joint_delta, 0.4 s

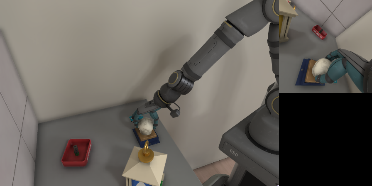R joints 80 18 32 130 65 -5 -74, 342 -302 59, 1 0 -100, 70 -71 0, 49, tips 12 8 104, 18 69 105, 3 70 105. Torso joints 518. Base. Camera 672 115 580, -48 -66 -58, -81 59 -1

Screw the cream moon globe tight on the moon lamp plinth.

R315557476414914097633485t502520498i500490499m500492499 B500500500
